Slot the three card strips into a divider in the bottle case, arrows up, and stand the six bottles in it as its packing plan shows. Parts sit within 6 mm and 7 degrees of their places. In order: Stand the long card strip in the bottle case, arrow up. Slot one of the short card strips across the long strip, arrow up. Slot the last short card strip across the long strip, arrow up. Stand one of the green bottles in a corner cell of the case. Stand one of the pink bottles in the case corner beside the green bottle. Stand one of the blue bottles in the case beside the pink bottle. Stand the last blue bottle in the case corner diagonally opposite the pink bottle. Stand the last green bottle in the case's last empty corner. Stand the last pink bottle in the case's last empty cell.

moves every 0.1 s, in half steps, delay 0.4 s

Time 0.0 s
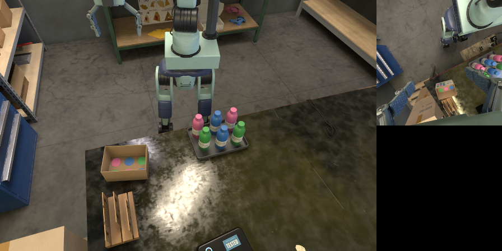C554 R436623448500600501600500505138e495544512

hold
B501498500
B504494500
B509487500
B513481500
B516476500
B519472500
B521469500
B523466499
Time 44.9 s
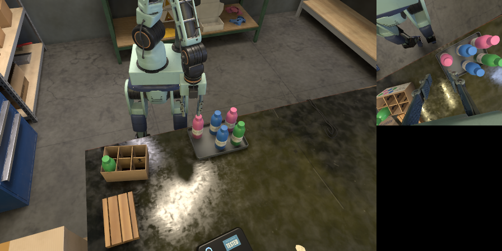C554 R507684408499600500600501506048e479545456

hold
hold
R500522498
R500542498
R500542498
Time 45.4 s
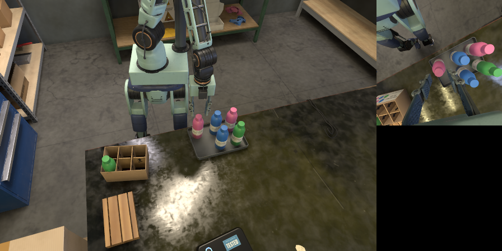C554 R514690412500600500600500506048e488548456

R500530500
R498516502
hold
hold
R500500500500500500460
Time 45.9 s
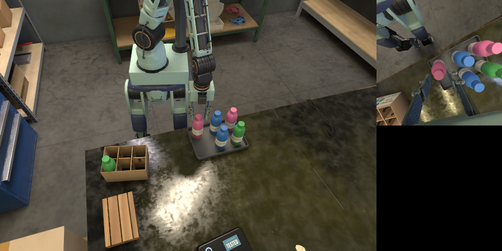C554 R514697412500600500600500506048e493550451

R500500500500500500460
R500500500500500500460
R500500500500500500460
hold
hold
hold
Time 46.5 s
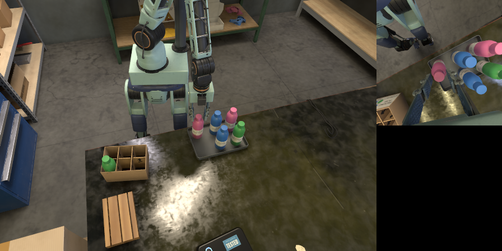C554 R514699412500600500600500506039e495551450

hold
R500464500
R495428497
R472412489
R446416479
R428428470
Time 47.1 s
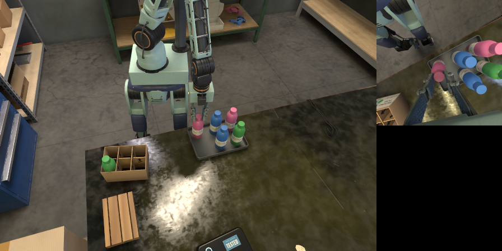C554 R514698412500600500600500506029e495551450

R417442466
R410452463
R408458461
R404462460
R404464460
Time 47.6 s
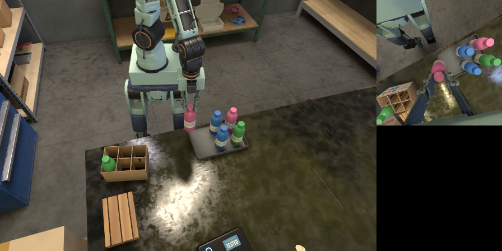C554 R501677407501600500600499506029e473544459

R404468460
R403470458
R404472460
R401474458
R402476460
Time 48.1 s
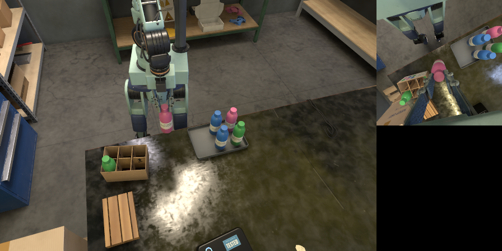C554 R476666397501600501600499506029e458543464

R401478458498500502500
R403480458e546508447
R403482458
R401484458
R406490461
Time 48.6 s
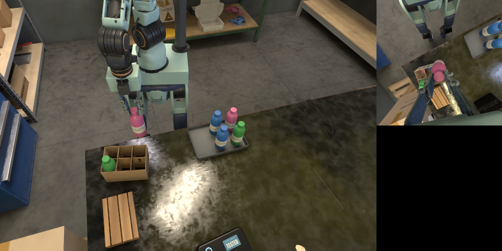C554 R449659386501600501600499506029e460543461

R430502471
R458514483
R486512492
R498502498
hold
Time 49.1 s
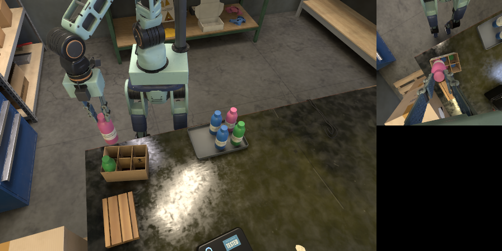C554 R423655375501600501600499506029e469547442

hold
hold
hold
R502530498
R501562496502500498500
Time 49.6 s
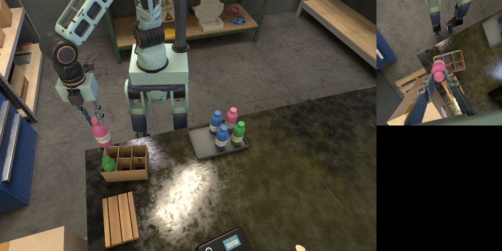C554 R420657374500600500600500506029e470549436

R499574496
R500568498500500500500
R500554502e506518466
R500542502
R502550500
R500562500
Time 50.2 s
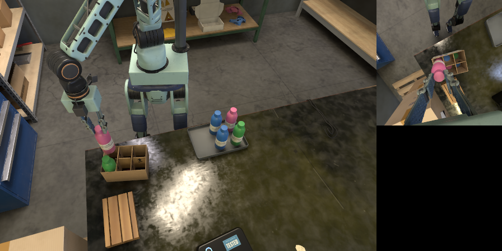C554 R420670373501600501600498506029e470553428

R500574500
R500576500
R500562500
R500542500500500500514
R500518500
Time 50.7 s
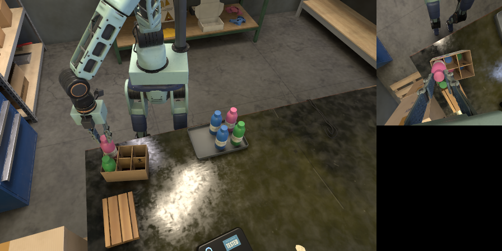C554 R420687373501600501600499506029e470558419

hold
hold
hold
hold
R502464502e514486522
